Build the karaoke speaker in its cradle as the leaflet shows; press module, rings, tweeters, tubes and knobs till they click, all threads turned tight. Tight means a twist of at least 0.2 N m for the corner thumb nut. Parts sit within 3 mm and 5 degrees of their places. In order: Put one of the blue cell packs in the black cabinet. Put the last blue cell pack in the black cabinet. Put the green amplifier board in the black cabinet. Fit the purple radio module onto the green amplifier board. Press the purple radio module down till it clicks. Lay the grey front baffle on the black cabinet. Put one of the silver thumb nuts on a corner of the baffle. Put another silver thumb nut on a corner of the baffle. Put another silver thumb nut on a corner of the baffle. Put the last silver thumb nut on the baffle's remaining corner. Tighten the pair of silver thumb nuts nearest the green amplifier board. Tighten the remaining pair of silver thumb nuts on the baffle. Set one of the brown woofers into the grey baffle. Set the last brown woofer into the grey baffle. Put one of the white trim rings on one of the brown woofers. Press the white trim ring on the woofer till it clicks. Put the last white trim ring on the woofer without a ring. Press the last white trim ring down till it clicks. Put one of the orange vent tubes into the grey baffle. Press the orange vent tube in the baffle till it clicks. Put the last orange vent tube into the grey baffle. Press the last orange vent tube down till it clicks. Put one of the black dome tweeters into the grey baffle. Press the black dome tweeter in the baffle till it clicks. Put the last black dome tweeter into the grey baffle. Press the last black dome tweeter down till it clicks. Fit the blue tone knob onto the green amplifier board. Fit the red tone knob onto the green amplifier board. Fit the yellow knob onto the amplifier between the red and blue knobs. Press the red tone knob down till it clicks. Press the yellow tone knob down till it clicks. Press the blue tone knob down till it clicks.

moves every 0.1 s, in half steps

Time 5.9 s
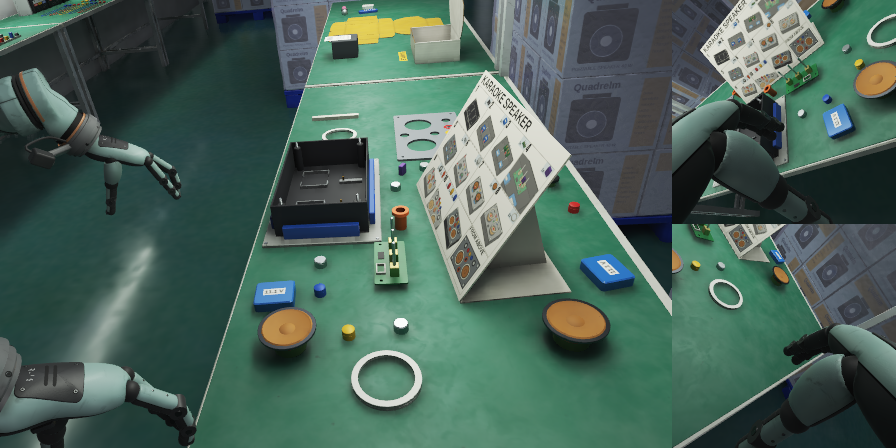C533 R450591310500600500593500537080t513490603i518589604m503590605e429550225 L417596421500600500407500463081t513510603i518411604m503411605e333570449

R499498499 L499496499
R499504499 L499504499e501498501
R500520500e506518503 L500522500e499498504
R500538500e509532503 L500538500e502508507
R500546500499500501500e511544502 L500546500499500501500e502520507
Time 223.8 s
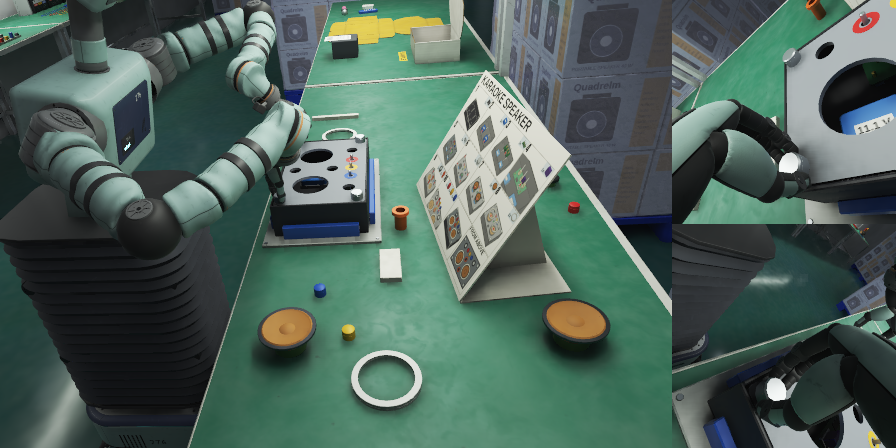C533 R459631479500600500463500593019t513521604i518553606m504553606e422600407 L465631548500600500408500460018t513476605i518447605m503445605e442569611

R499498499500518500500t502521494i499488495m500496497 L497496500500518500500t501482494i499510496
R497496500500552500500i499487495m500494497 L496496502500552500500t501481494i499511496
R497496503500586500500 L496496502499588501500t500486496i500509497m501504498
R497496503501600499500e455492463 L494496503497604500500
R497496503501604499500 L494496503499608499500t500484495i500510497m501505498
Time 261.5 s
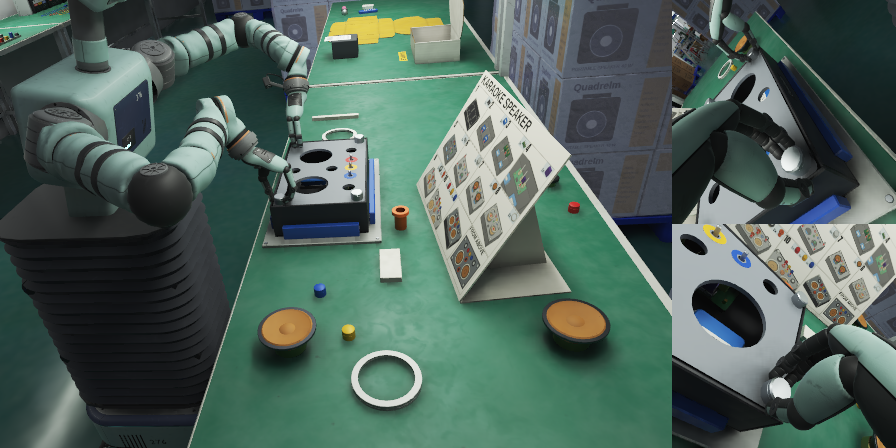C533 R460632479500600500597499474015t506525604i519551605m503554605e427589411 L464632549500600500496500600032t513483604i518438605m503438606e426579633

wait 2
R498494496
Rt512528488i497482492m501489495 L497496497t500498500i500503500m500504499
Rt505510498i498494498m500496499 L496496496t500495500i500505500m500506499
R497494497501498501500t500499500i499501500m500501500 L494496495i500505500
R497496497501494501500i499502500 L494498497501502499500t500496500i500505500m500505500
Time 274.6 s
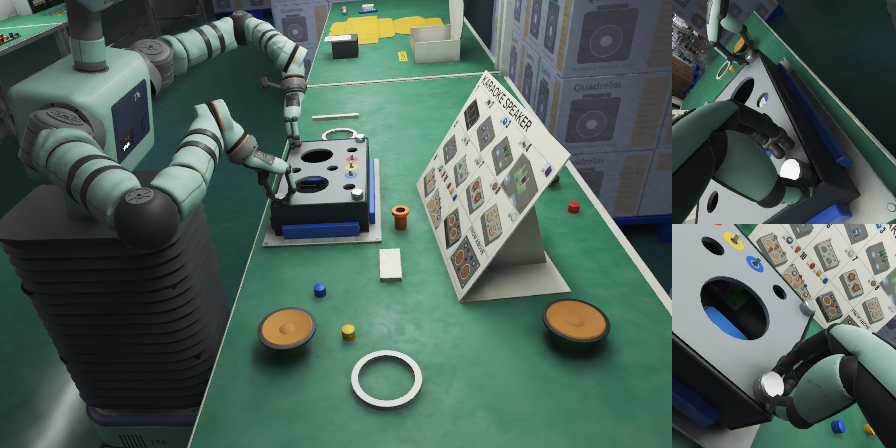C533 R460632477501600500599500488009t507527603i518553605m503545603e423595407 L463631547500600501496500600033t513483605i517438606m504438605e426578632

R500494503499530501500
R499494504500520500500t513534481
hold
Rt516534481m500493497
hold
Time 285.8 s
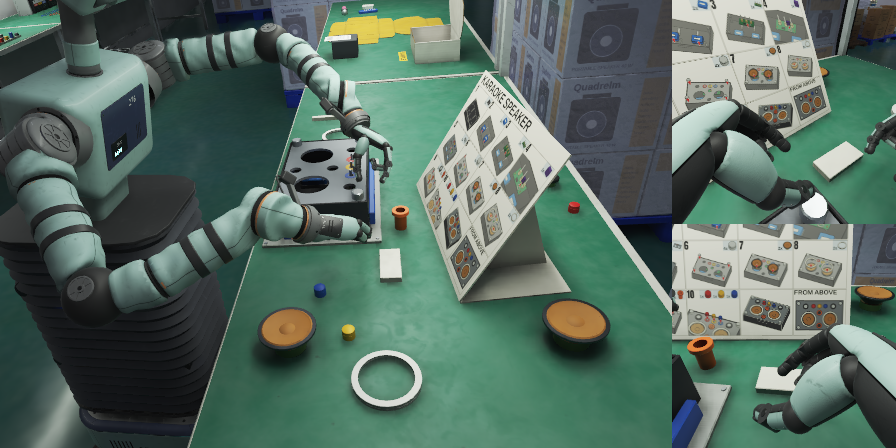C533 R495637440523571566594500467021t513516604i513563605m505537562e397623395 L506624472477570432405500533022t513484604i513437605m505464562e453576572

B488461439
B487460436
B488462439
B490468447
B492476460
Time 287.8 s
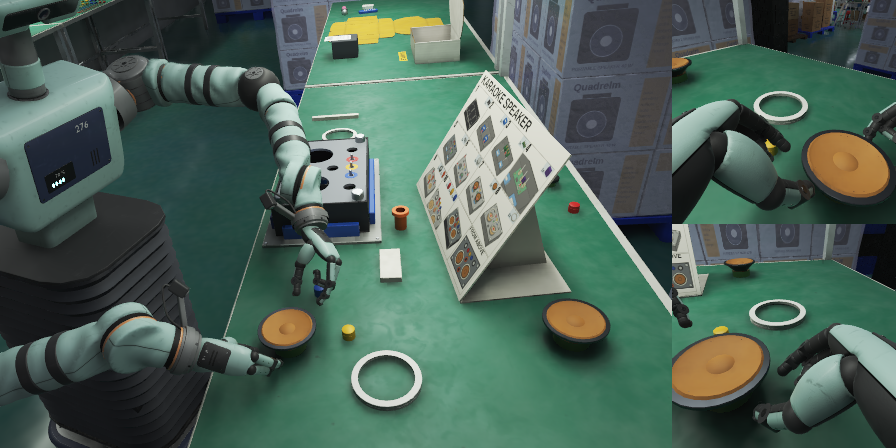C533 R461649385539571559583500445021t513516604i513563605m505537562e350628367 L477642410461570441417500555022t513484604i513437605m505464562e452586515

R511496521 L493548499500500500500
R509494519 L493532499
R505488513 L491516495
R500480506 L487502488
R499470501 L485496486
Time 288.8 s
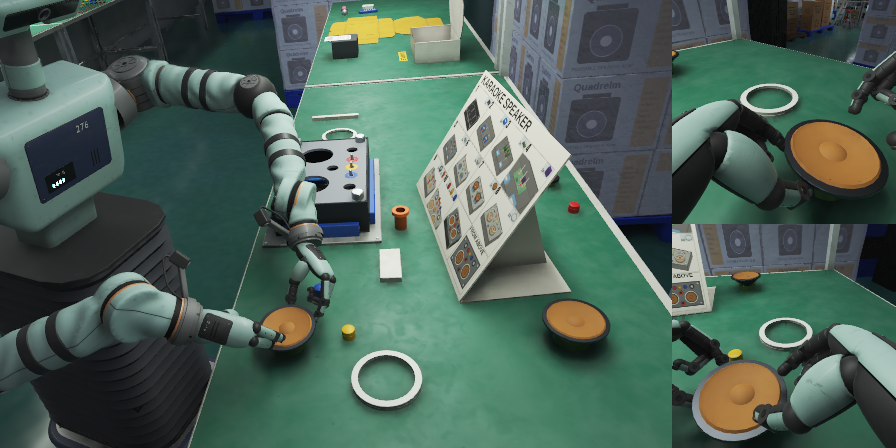C533 R463638388539571559583500445022t513515604i513563605m505537562e354624365 L474644405461570441417500555022t512485604i513436605m505464562e450588510

L496456504
L494460503
R497496503 L494474503
hold
hold
L496498504
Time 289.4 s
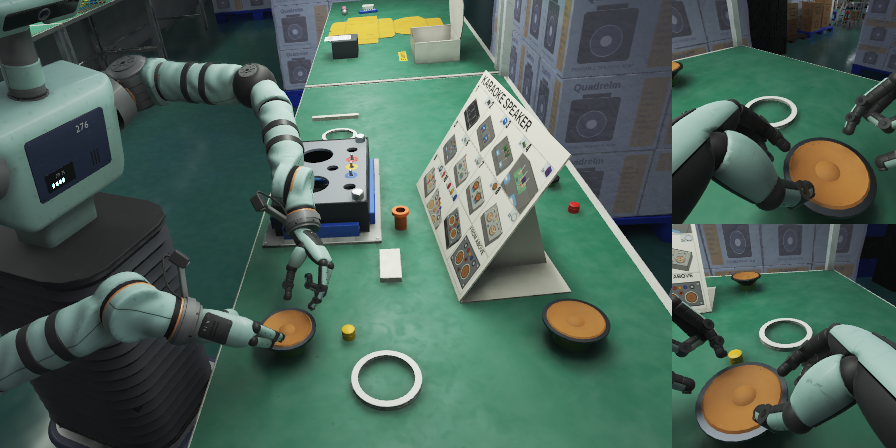C533 R462638388539571559583500445022t513515604i513563605m505537562e354624365 L474638405461571441417500555022t512485604i513436605m505464562e451583511

R497496500 L497496506
R491494492 L503494514
R487490485 L508490521
R484488482 L509488525
R484490482 L509490525
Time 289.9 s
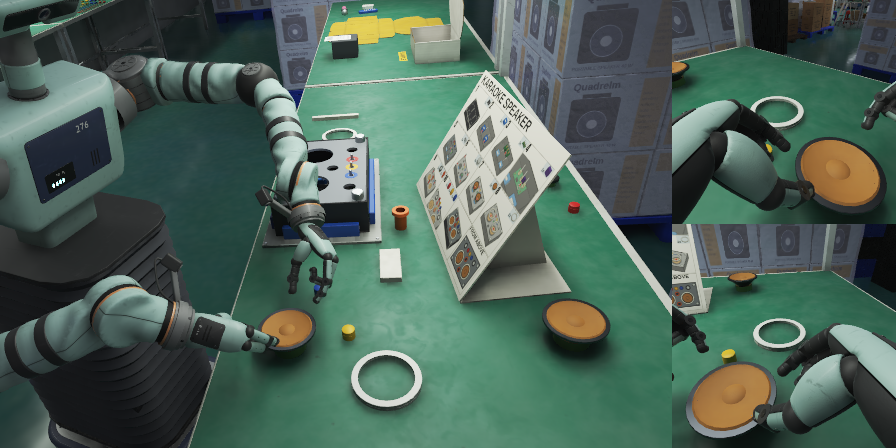C533 R460637385539571559583500445022t513515604i513563605m505537562e351623364 L476637409461571441417500555022t512485604i513436605m505464562e452583514

R490492490 L503494517
L499496507
hold
hold
R500524503500500497500 L493522496
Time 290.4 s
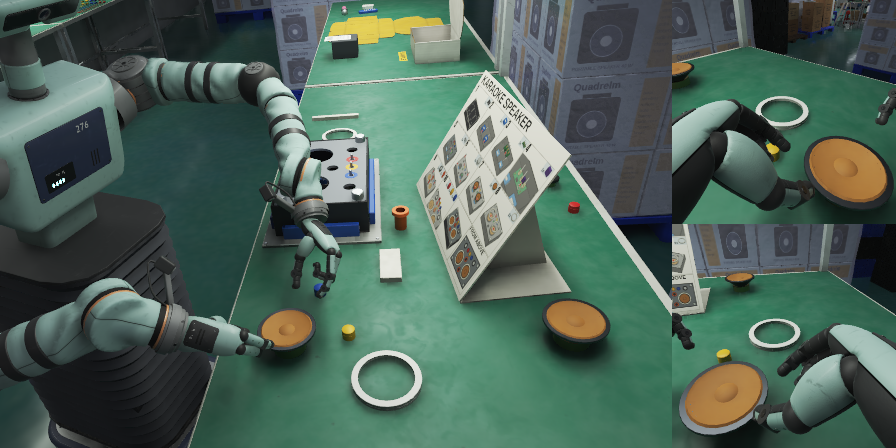C533 R459637383539571559583500445022t513515604i513563605m505537562e350622363 L477637410461571441417500555022t512485604i513436605m505464562e452584516

R502550504 L490546490500502497500
R502554504 L491550492
R502544504 L493544496500500500500
R505524510 L491524495
R508504518 L487504491
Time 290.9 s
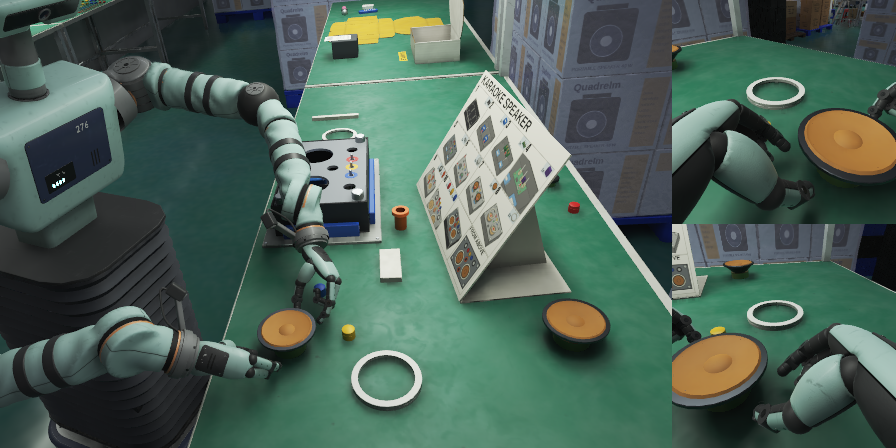C533 R460649384540570559583500445022t513515604i513563605m505537562e349629367 L476649408461571442417500556022t512485604i513436605m505464562e450593512

R511496521 L483494486
R509494519 L484494488e492492479
R506488511 L490490493
R500480506 L493480499
R497472503 L494470503
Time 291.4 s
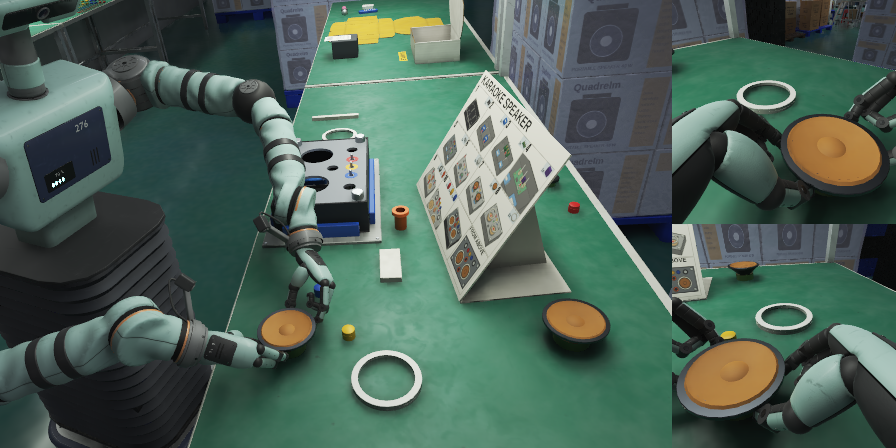C533 R462647387540570559583499445022t513515604i513563605m505537562e352629368 L474647404461571441417500556022t512485604i513436605m505464562e449590509

R497460503 L496460504
R497456503 L496456504
R499460501 L496458504
R500474503 L493474504i500501500
hold
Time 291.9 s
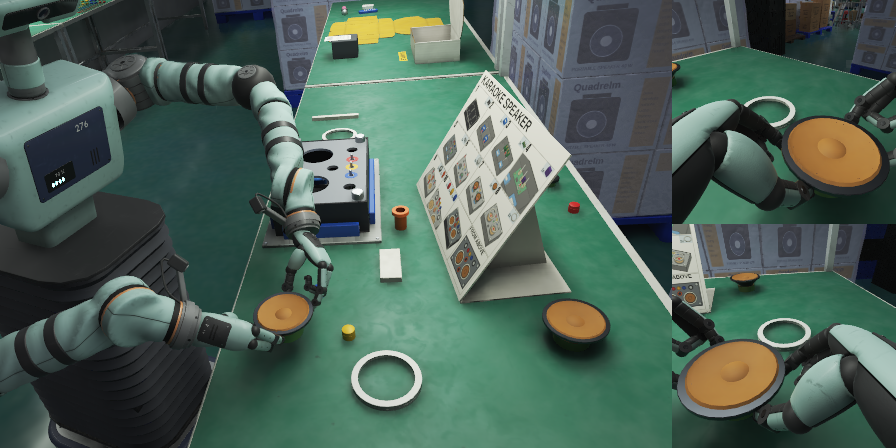C533 R462639387540570559583499445022t512515604i512563605m505537562e353625366 L474638404461571441417500556022t512485604i513436605m505464562e450583510

Ri501500500
Lt501500501i500501501
hold
R499492507 L495492506
R501482523500498500500 L495482523499496499500
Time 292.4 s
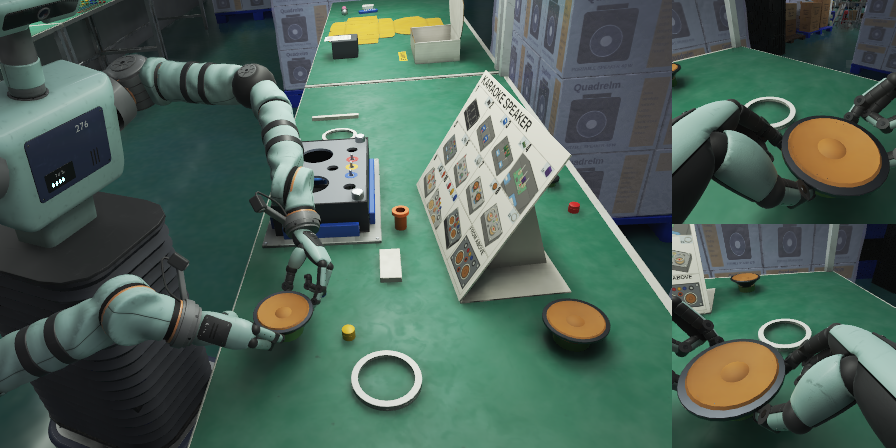C533 R462638388540570559583500445022t512515604i513563605m505537562e353625366 L474638405461571441417500555023t512485605i512436606m505464562e450583510

R504472542500494500500 L496472545500494500500t502499500e507444525
R505462562500490500500 L494464568501492501500i500501499e516468565
R508456576500488500500i500500501 L493458584500488500500t502499499e522494594
R510452583499488499500t501500500 L496454589497488500500e515496601
R510454583499486499500 L496454589499488501500t502499499
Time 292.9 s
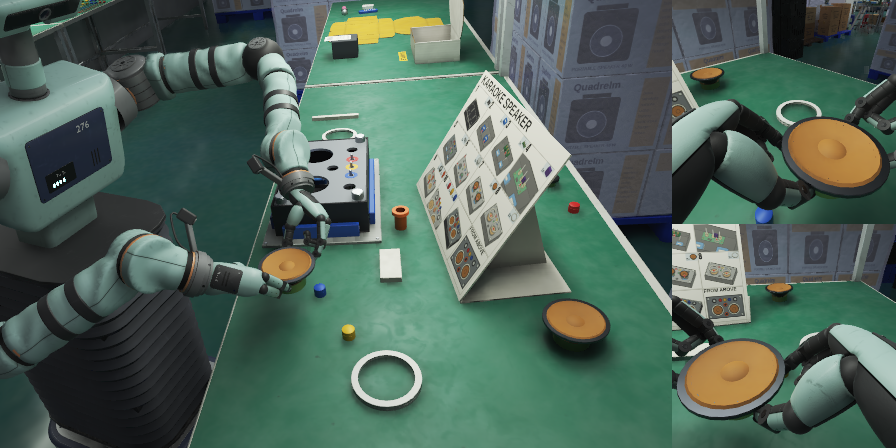C533 R465628407534571562588499453022t512515604i513564606m505537562e361623367 L475628425468571437412501547022t513485604i512437605m505464562e454575530

R508458582500486500500i500499500 L495460588501488501500
R507462583500486500500 L495462588500488500500
R509466585500486500500i500499499 L497468591500488500500t501499500i501501500
R512470587500486500500 L498474593501488501500
R512478590500486500500t502501500 L498480593501486501500
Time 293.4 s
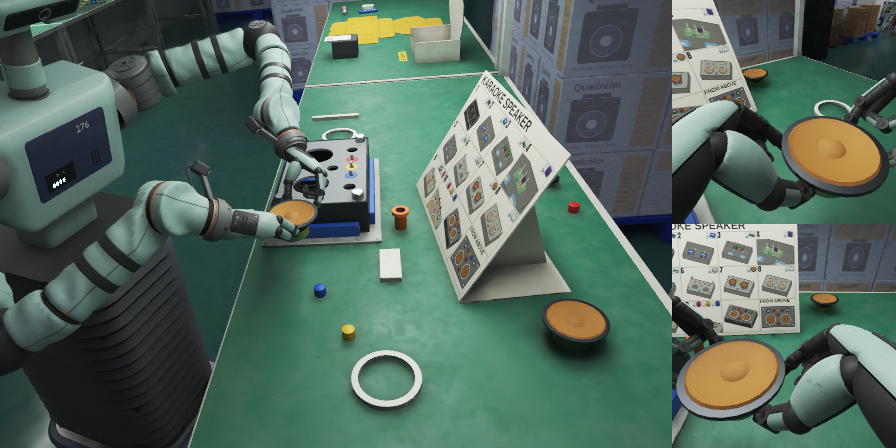C533 R468620430525571566594499465022t512515604i513563605m505537562e374619373 L475619449476571434406501535021t513484604i513437605m505464562e451571555

R510488589500486500500 L498488593500486500500e470486576
R510494589500486500500 L498496593500488500500
R510498589500486500500 L498498593501488501500
R510500589501486499500 L498502593501486501500t501500501i499500500
R510500589501486499500 L498502593500486500500
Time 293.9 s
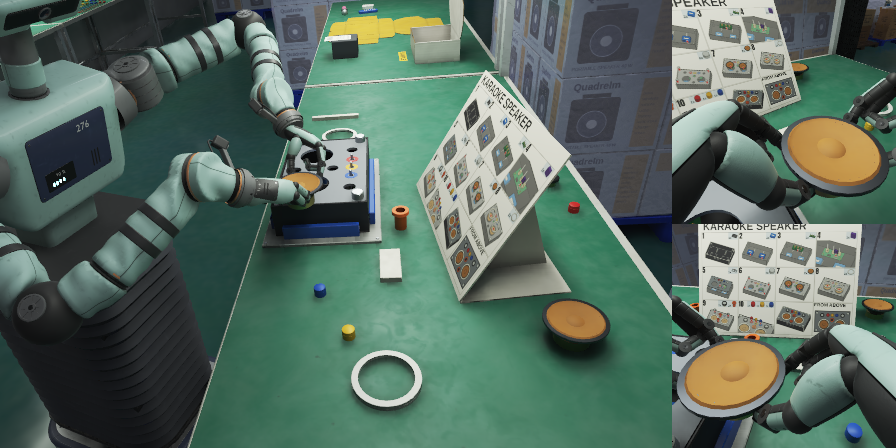C533 R471620455516571569598500478022t513515604i513563605m505537562e386619386 L475619475485570431402501522022t513485605i513437605m505464562e440568577

R510500589500488500500t501501500 L498502593500486500500
R509500590500488500500 L498502593500486500500t500499500
R510502589501486499500 L497504591501486501500i501500500
R509502585501486499500 L497504588503488500500
R507502569500490500500 L498502572501490499500
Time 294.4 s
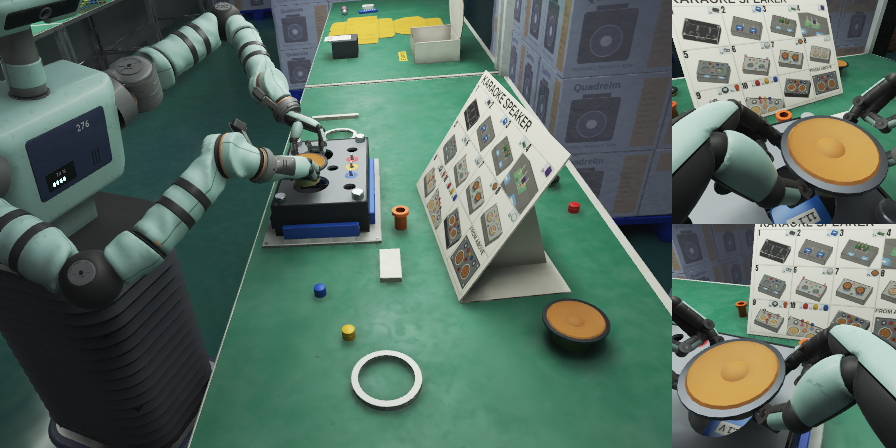C533 R474621480506571570600500491022t513515604i513563605m505537562e396617401 L476621500494570429400501510021t512484605i513436605m505464562e423565594

R505500551500494500500 L498502552500492500500t501500500
R501498525501496499500 L497500527i500501500
R499496507 L496498507
hold
hold
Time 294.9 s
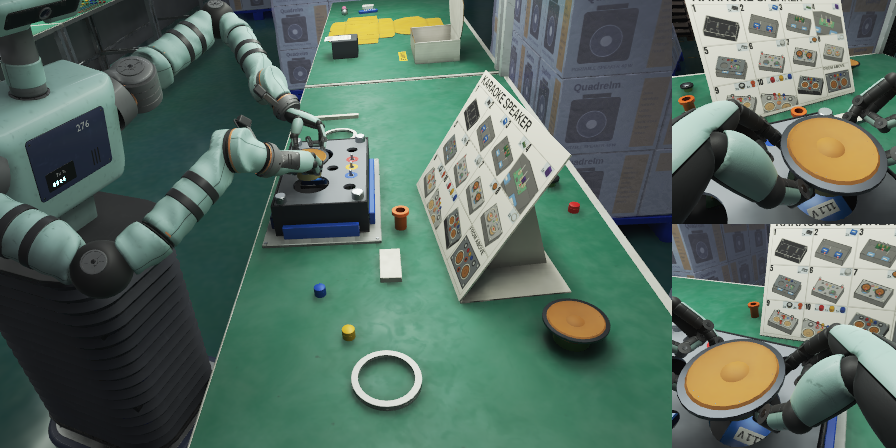C533 R475622485505571571600499494022t513515604i513563605m505537562e398617406 L476622505495570429400500507022t513484605i512436605m505464562e418564597

L497496500
R496498499 L497498500i501502500
R497514497i500499501 L499514499t501500499
R497530497 L497530497
R499534499e494510500 L497534497
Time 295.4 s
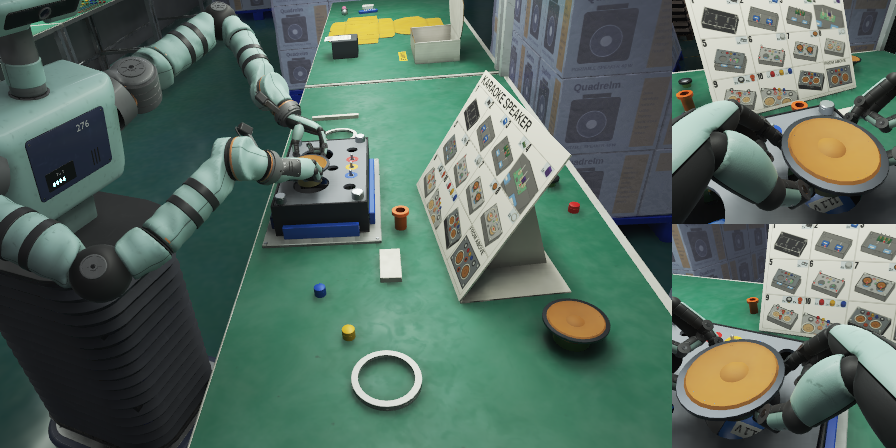C533 R474627485505571571600499494022t513515604i513563606m505537562e397619407 L476626505495570429400500507021t513484604i513437605m505464562e419565596

R499530499e496508499 L497530497
R499524499 L497526497
R496520499i500499499 L497520500
R496510496 L497508503
R497500492 L496500507t500501501
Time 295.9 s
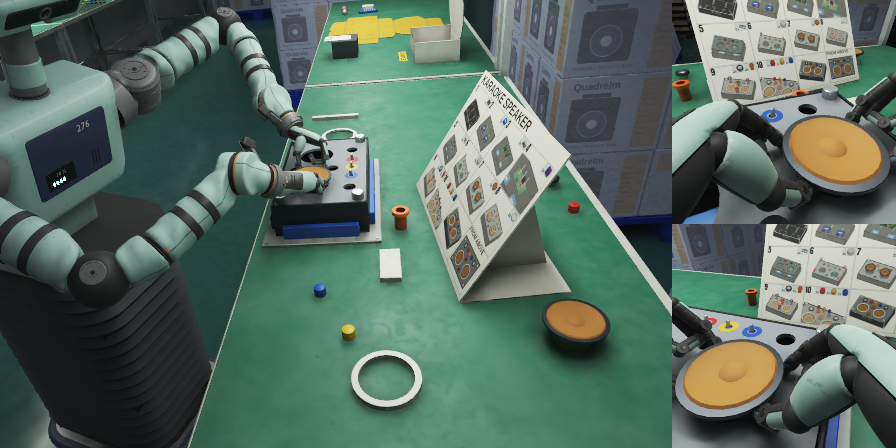C533 R475633484505570571600499494021t514515604i513562605m505537562e395621406 L476632506495570429400500507021t513484604i513438605m505464562e422568595

R497498489 L497498509t500500501i500500501
R497496489 L497496509
R497496489t499501500i500501500 L497496509t499500500i499500500
R497498489 L499498510
R495498490 L499498510
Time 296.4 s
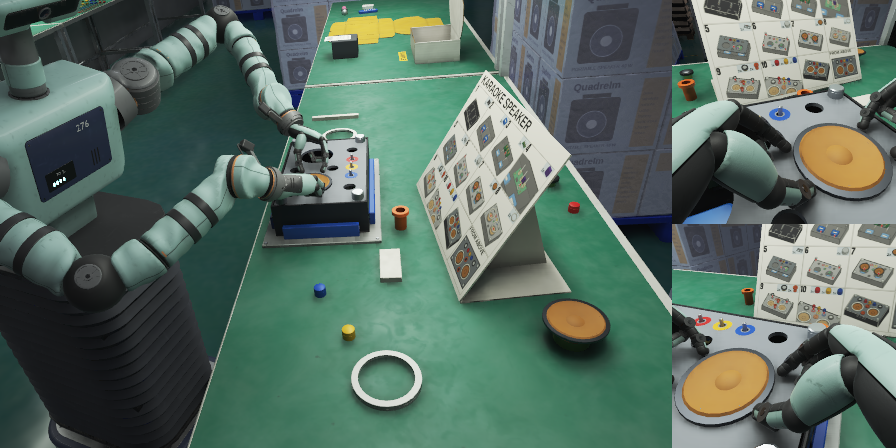C533 R474633481505570571600499494021t514516605i513563605m505537562e395622404 L476632509495570429400500507021t513485605i513438606m505464562e420567596

R495494490 L499496507t499500500
R498482493 L499484504i500499500
R498470496t499499500 L497470503
R496464496 L496464502
R494466497 L496468502
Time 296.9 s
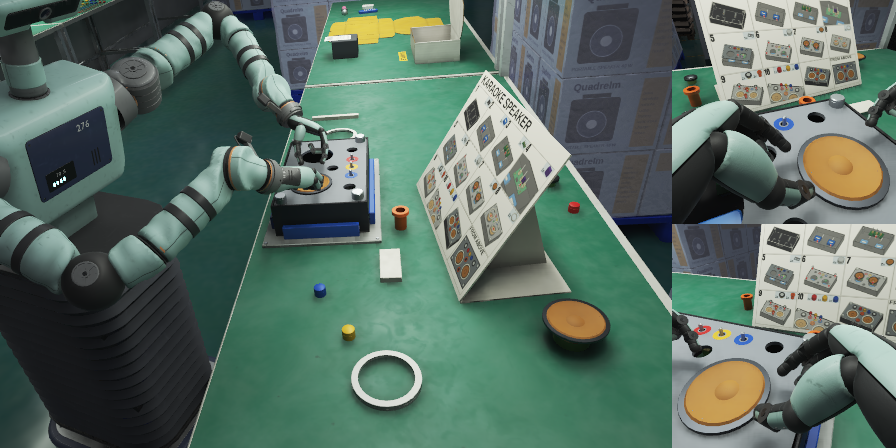C533 R474627480505571571600499494021t513516604i513563605m505537562e395619403 L476627510495570429400500507022t513485605i513437606m505464562e417565597

R496478499 L497480500
R499492499
hold
hold
hold
hold
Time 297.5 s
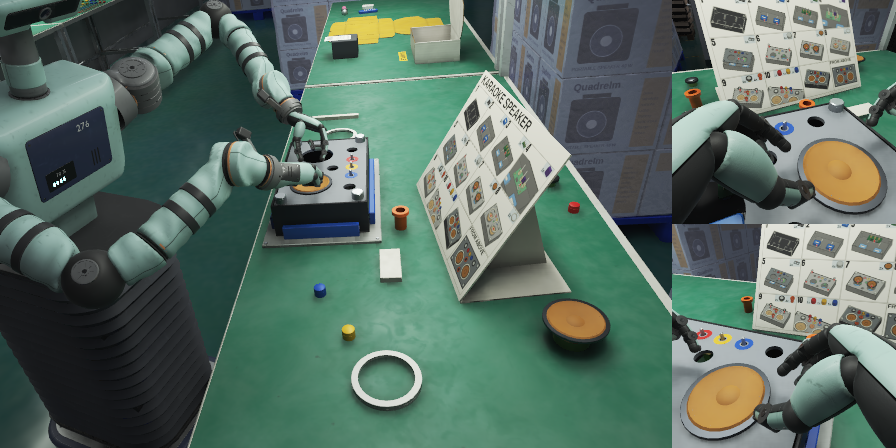C533 R474626480505571571600499494021t513516604i513563605m505537562e396618402 L476626510495570429400500507022t513485605i513437606m505464562e416564598

R494496497 L497496497
R494496495 L498496496
hold
hold
hold
Rt500497501i500505500m500500502
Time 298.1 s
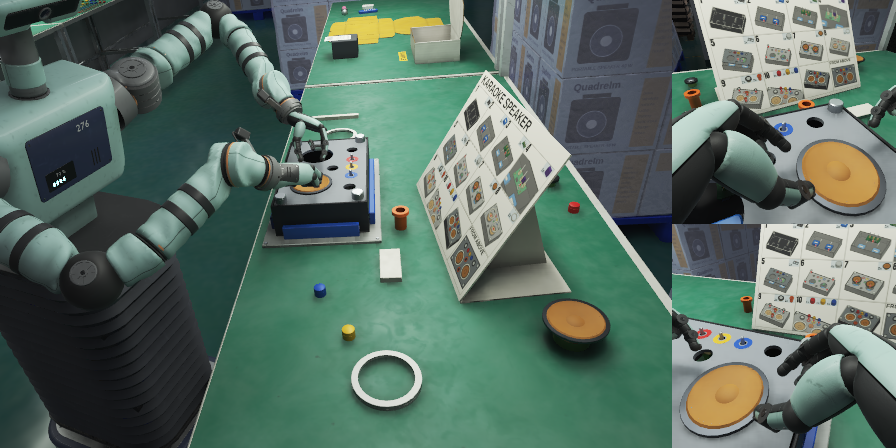C533 R474626479505571571600499494021t513516605i513563605m505537562e396618402 L476625510495570429400500507022t513485605i513437606m505464562e417564598

Rt500484501i500519499m499505515
Rt499469496i502531494m498529532
Rt498462488i504535488m498555530
Rt499469485i505528486m499564512
Rt500482488i503517490m500544498
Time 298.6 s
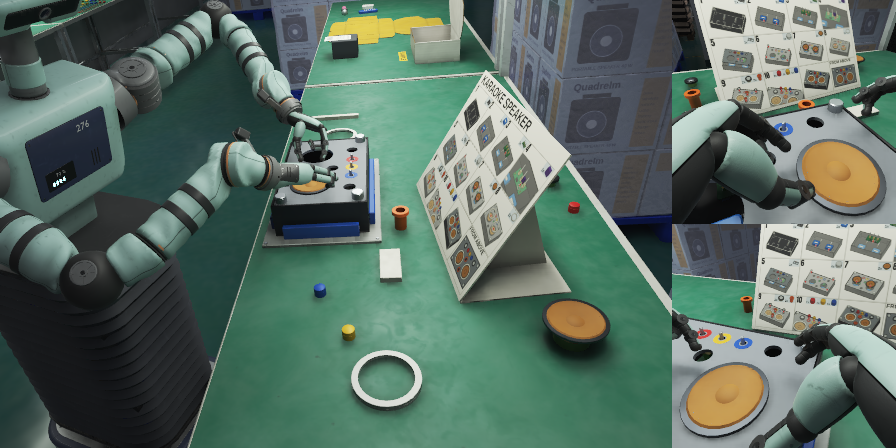C533 R474626479505571571600499494080t511473594i517605593m503596597e396618402 L476625510495570429400500507022t513485605i513437606m505464562e417564598

Rt502493493m500523493
Rm500510496
Rt501500499i500498501m500501500
R495498482497500500500t500504503i500494505m500495504
R492500459494502500500t500504504
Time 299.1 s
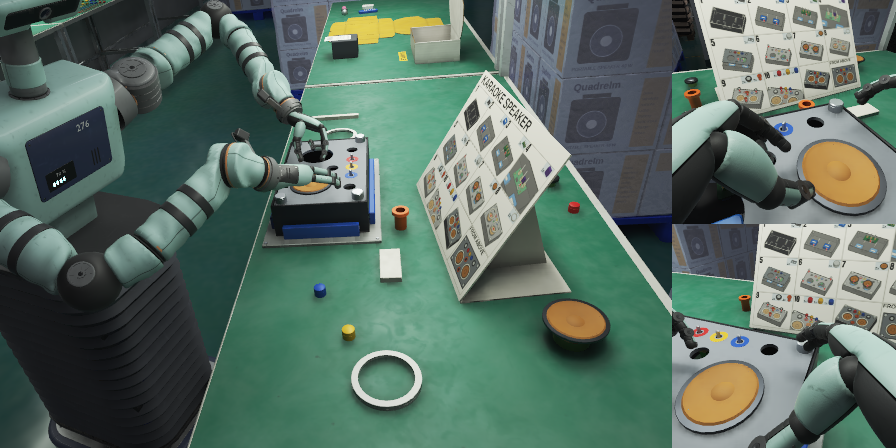C533 R474626477505572570600499493080t513471591i517606593m503606594e395618401 L476625510495570429400500507022t513485605i513437606m505464562e417564598

R486500433490504502500t500504504i500496503
R481502409487504502500
R479502396486504500500
R479502390485504502500t500501500i500496502m500498501
R479504388483504503500t500497497i501500500m501500500
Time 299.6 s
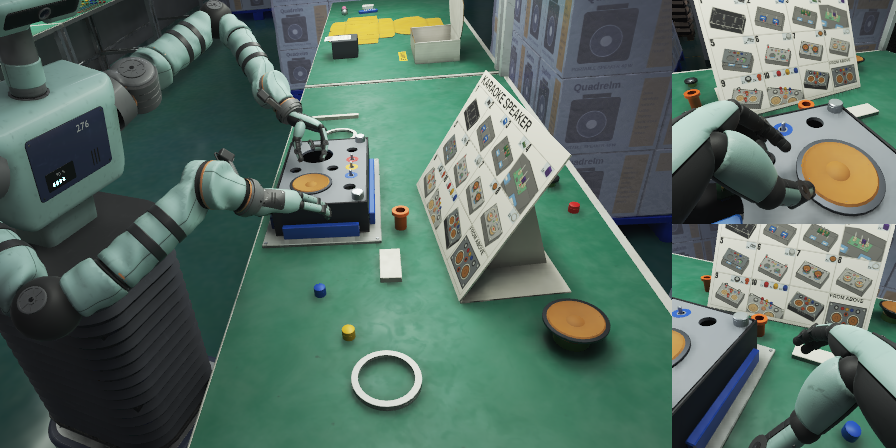C533 R470627453507579561599499489080t513475594i517602596m503604596e387616385 L476625510495570429400500507022t513485605i513437606m505464562e417564598

R478504389485504502500t500501500i500499500
R479502390485506502500t500508505i500495502m500497501
R479504390483506503500t500516509i500489505m500494502
R481504389483504503500t500521509i500486505m500492502
R481502389485504502500t500493496i500507497m500503499
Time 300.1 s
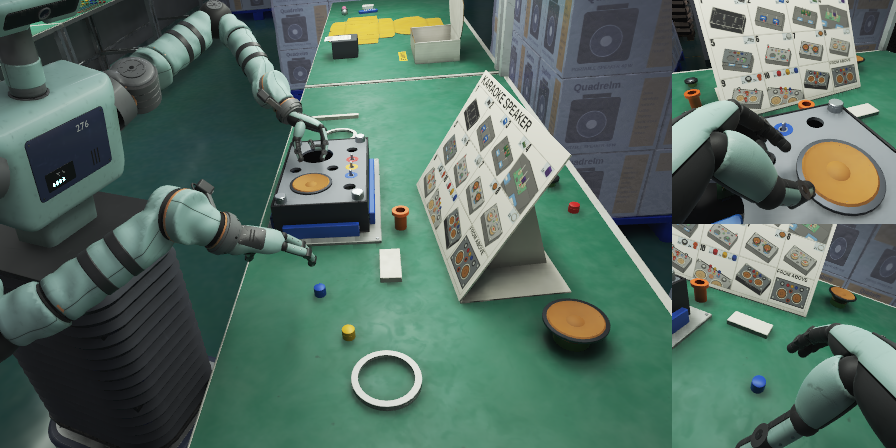C533 R465630418508588546599499484080t513490602i518590600m504597598e375611370 L476625510495570429400500507022t513485605i513437606m505464562e417564598

R481504389485506502500t500487493
R479504390483506503500
R479504390483506503500t500495497i500503498
R481504389483504503500
R481504392483504503500
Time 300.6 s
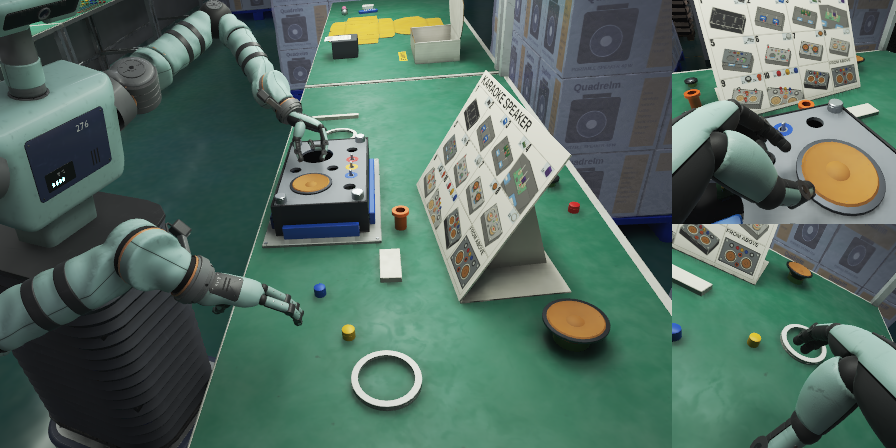C533 R460632387507594532598499480080t513475595i518603595m504603596e363606361 L476625510495570429400500507022t513485605i513437606m505464562e417564598

R481504392485506505500
R481504389485506505500
R479504390483506503500
R481504392483506503500
R481504392483506503500
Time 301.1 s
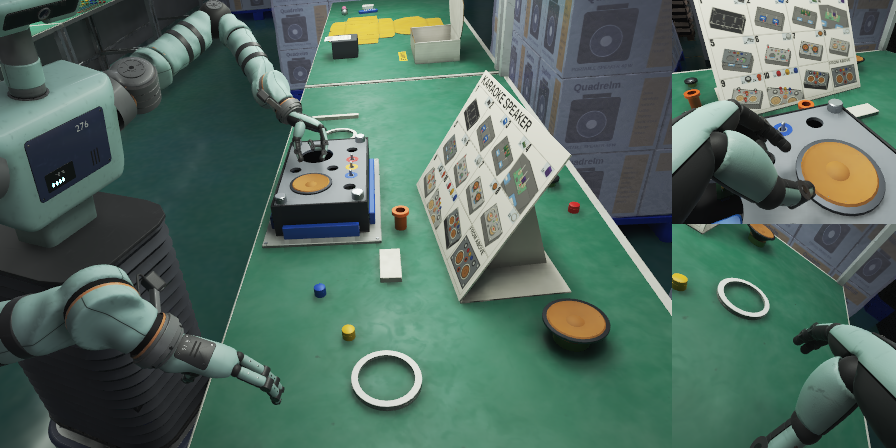C533 R455634356505598518597500475080t513475595i518603595m504603596e357602357 L476625509495570429400500507022t513485605i513437606m505464562e417564598

R481504392483506503500
R481504392483506503500
R482504393485504505500
R482504399485504505500
R484502417486506503500 L497498500
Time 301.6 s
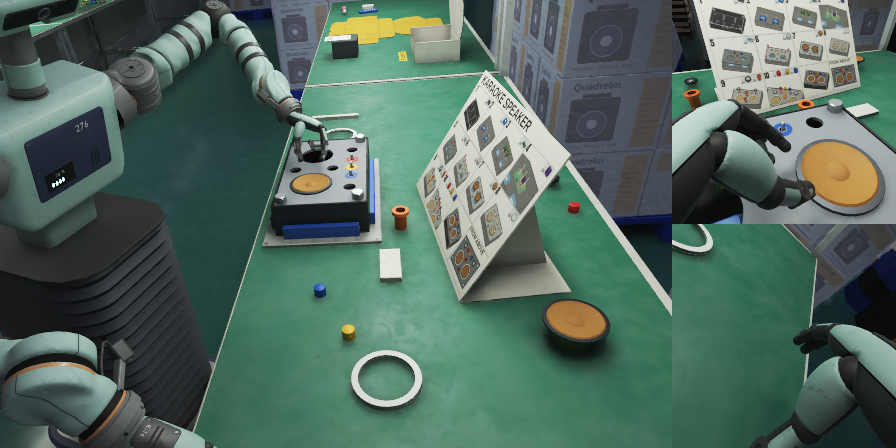C533 R450636326501600504596500471080t513475595i518603595m504603596e359600357 L476625509495570429400500507022t513485605i513437606m505464562e417564598

R489500438490504502500
R493500466493502502500
hold
hold
R499496501
hold
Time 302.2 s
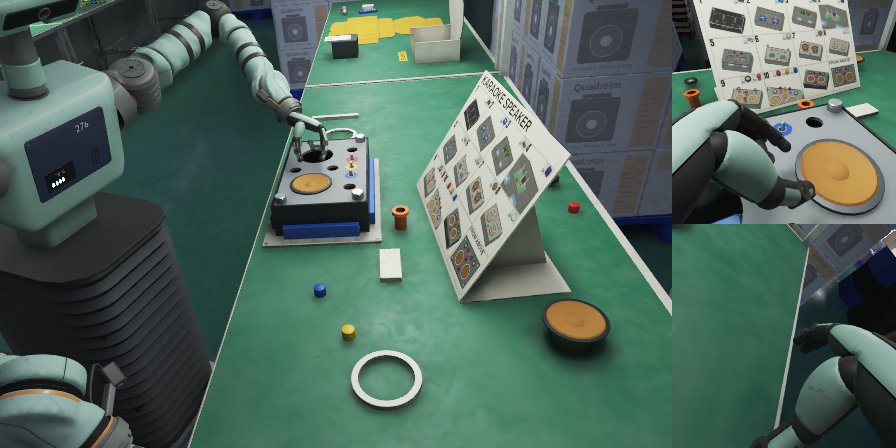C533 R449637319500600500595500469080t513475595i518603595m504603596e361599358 L476625509495570429400500507022t513485605i513437606m505464562e417564598

B501499501
B504497508
B510492519
B517487532
B523483543
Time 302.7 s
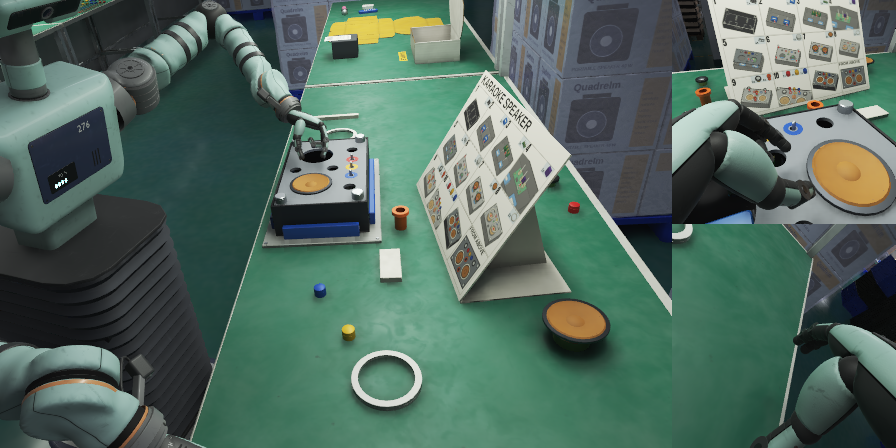C533 R461636322501600499597499475080t513475595i518603595m504603596e372599356 L477625513499570429400501501022t513485605i513437606m505464562e413564597

B528480552
B532476561
B536474568
B539473572
B540472574
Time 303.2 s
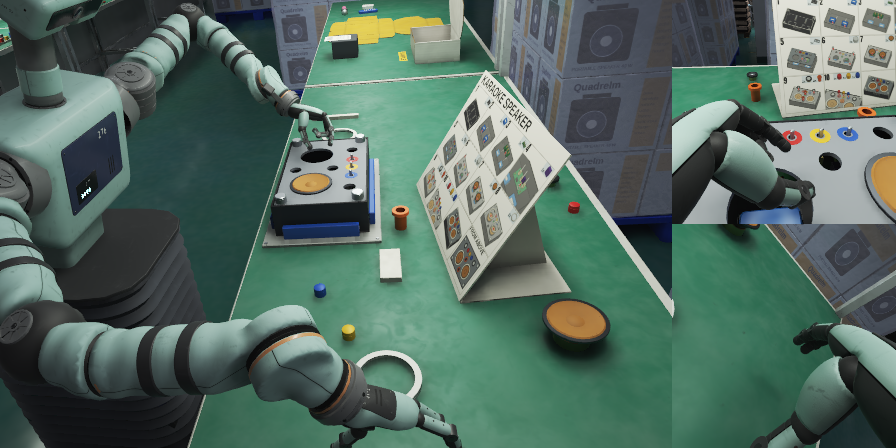C533 R511636338500600500600500498080t513475595i518603595m504603596e416599350 L481625528516571431403501477022t513485605i513437606m505464562e398564595

B540472575
B540472574
B537473569
B534476564
B530479557
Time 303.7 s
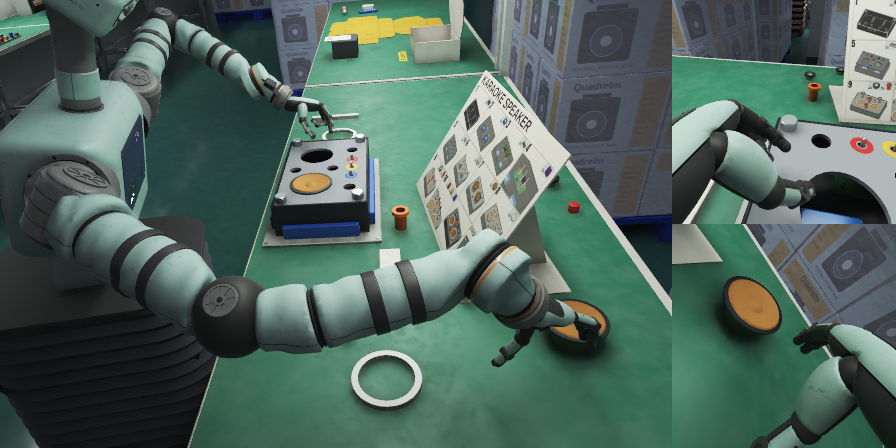C533 R561637371500600500597500526080t513475595i518603595m504603596e466599357 L481625545534571438412500452022t513485605i513437606m505464562e382564588

B525481548
B520485537
B514490525
B507495513
hold
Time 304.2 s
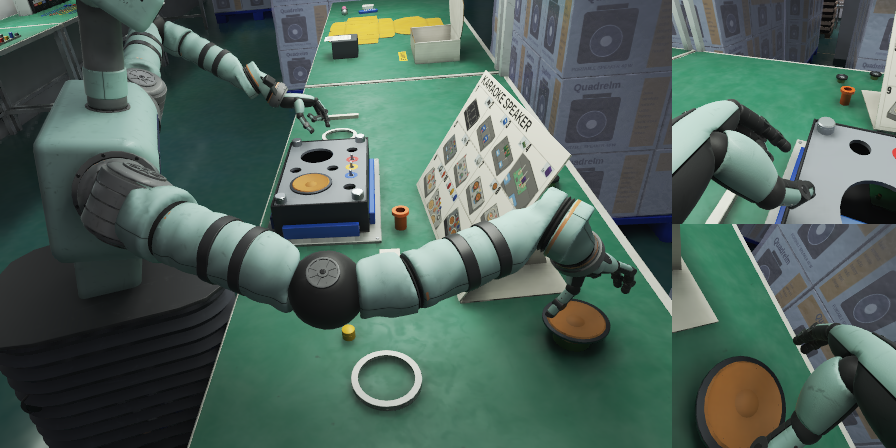C533 R581637391500600500593500538080t513475595i518603595m504603596e488599364 L479626554542571443419500441022t513485605i513437606m505464562e376564583

hold
hold
hold
hold
hold
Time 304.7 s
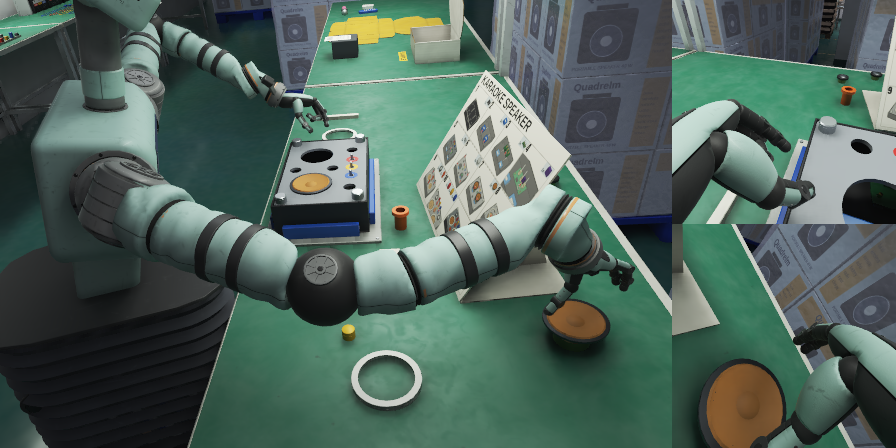C533 R581637391500600500593500538080t513475595i518603595m504603596e488599365 L479626554542570443419500441022t513485605i513437606m505464562e376564583

hold
hold
hold
hold
R491518497
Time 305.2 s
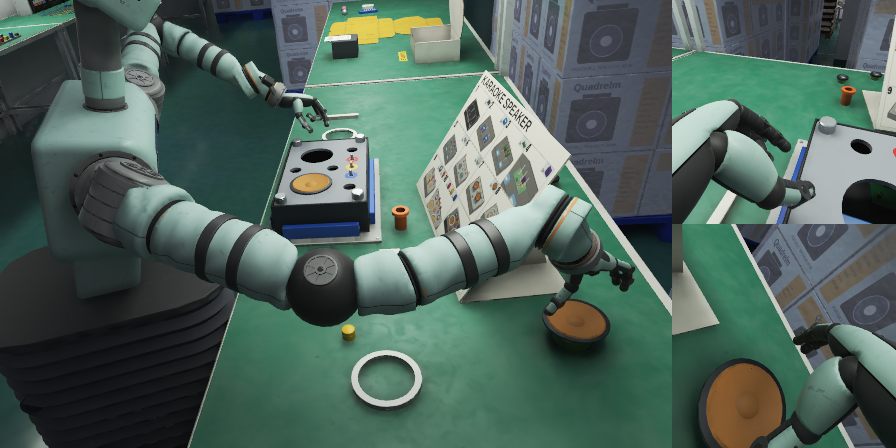C533 R580637391500600500593500538080t513475595i518603595m504603596e488599364 L479625554542570443419500441022t513485605i513437606m505464562e376564583

R484538496
R487542496
R493536499
R496520499
hold
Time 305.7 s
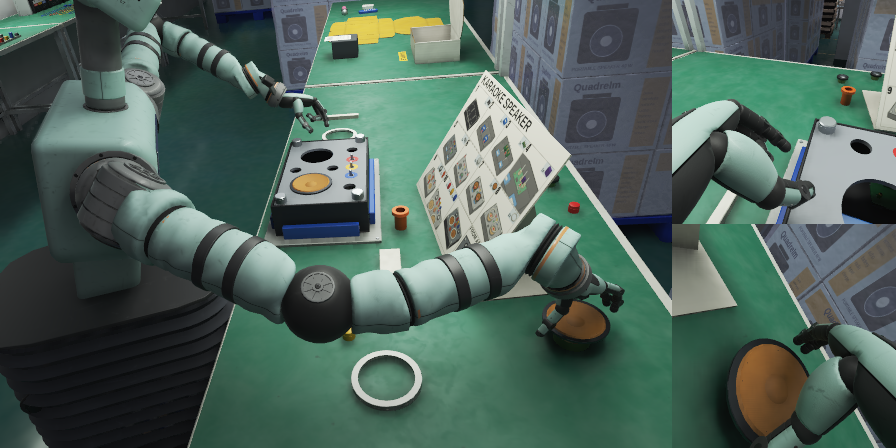C533 R578646390500600500593500537080t513475595i518603595m504603596e486604363 L479625554542571443419500441022t513485605i513437606m505464562e376564583

R497498500
hold
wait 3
R497496503
hold
hold
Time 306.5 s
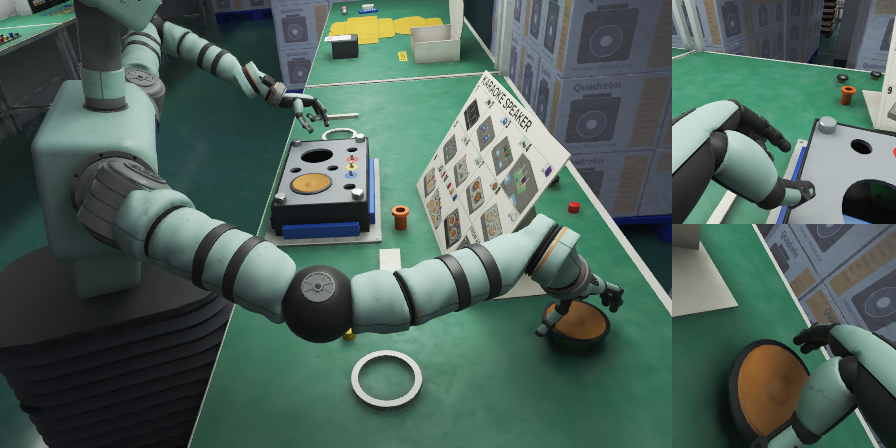C533 R578647391500600500593500538080t513475595i518603595m504603596e486604363 L479625554542570443419500441022t513485605i513437606m505464562e376564583

hold
Rt500504503i500496503m500496503
hold
Ri500496503m500496503
Rt500502501i500496503m500496503
Rt500502501i500496503m500496503
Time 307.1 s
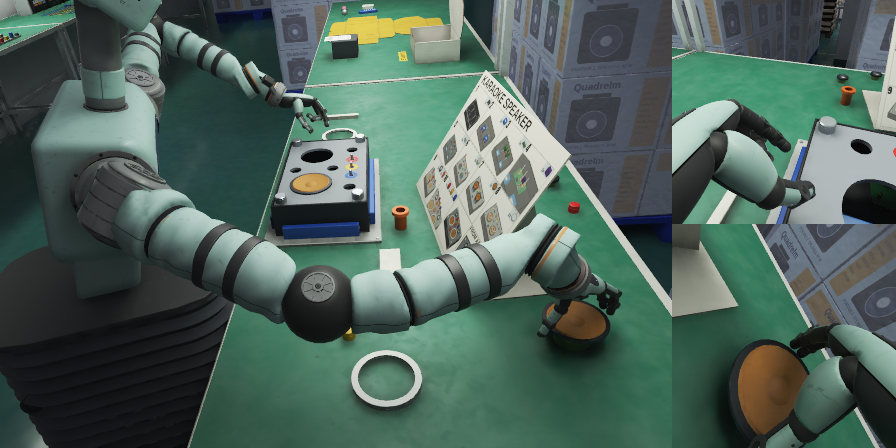C533 R578647391500600500593500538080t513480598i518598599m504598601e486604363 L479625554542570443419500441022t513485605i513437606m505464562e376564583

Rt500502501i500495503m500495503
Rt500503502i500494504m500495503
Rt500503502i500494504m500495503
Rt500503502i500493503m500495502
Rt500504502i500498501m500495501
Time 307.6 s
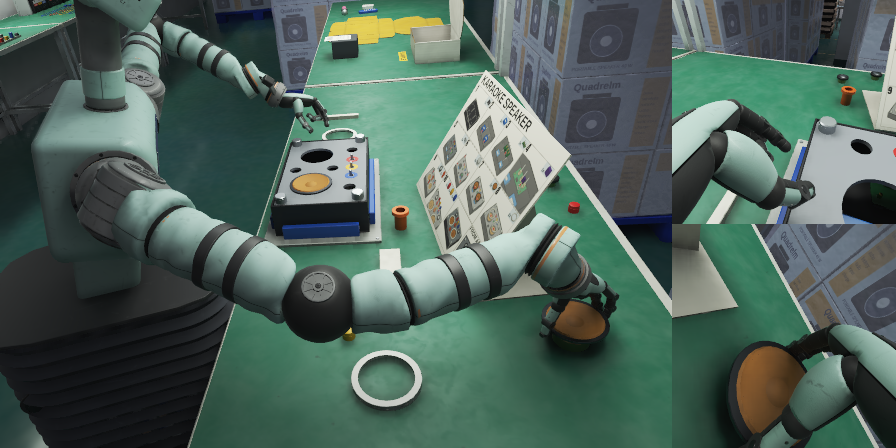C533 R579646391500600500593500538080t513483600i518590604m504590605e486604363 L479625554542570443419500441022t513485605i513437606m505464562e376564583

Rt500499499m500495500
Rm500496500
Rm500494500
Rm500494501
Rt500501501i500498501m500499501
Rt500505502i500495501m500499500
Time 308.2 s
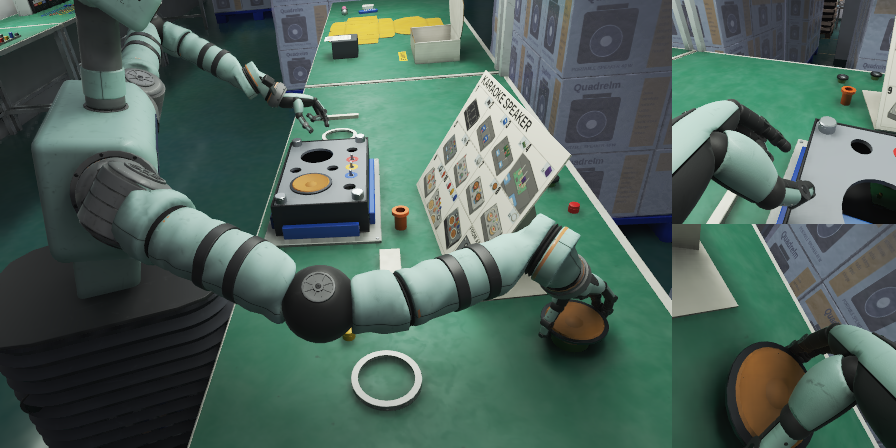C533 R578647391500600500593500538080t513482599i518590604m504584605e486604363 L479625554542570443419500441022t513485605i513437606m505464562e376564583

Rt500509503i500494502m500499500
Rt500507502i500496501m500497500
hold
Ri500494502m500495500
R497496500500500500500t499503501
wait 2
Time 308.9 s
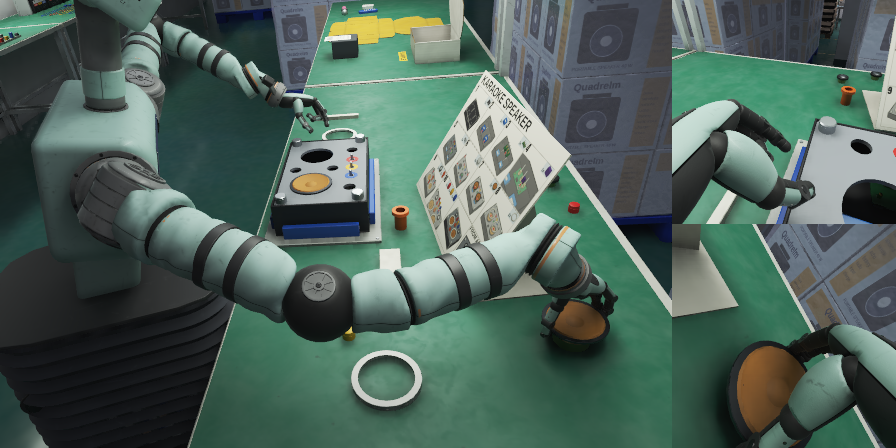C533 R578647391500600500593500538080t513485601i518589604m504584605e486604363 L479625554542570443419500441022t513485605i513437606m505464562e376564583

R480496504500496500500
R464496510500492500500
R452496510500490500500
R448496512500488500500
R447498513500488500500
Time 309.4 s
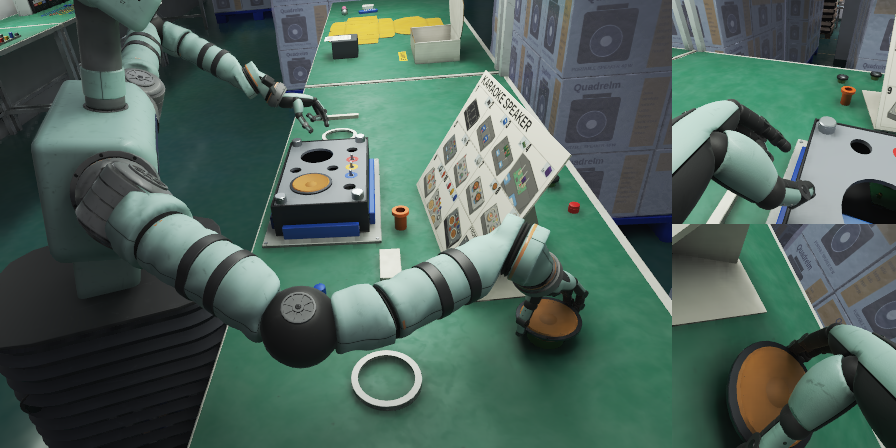C533 R568646393500600499589500545080t513485601i518589604m503584605e481605355 L479625554542570443419500441022t513485605i513437606m505464562e376564583

R447498516501488501500
R447496516501488501500
R447496513500488500500
R447496513500488500500
R445496515501488501500
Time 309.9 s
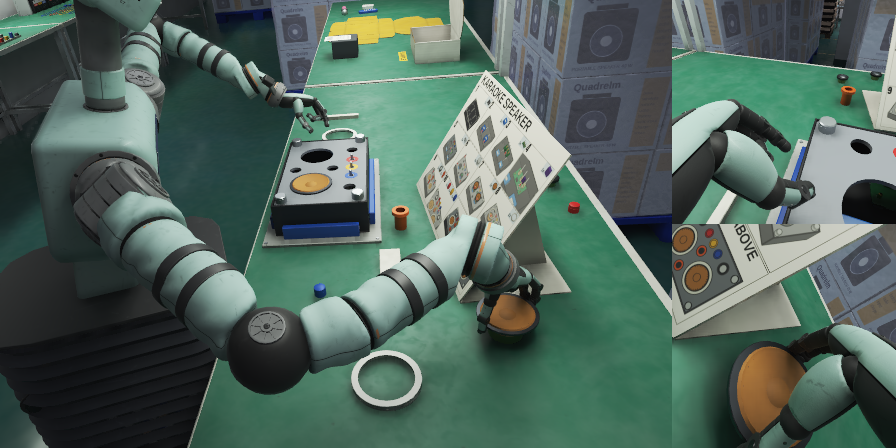C533 R553646398500600499583500555080t512485601i518589604m503584605e473603345 L479625554542570443419500441022t513485605i513437606m505464562e376564583

R447496513501488501500
R448496515501488501500
R448498515500488500500
R447496513500488500500
R447496513501488501500
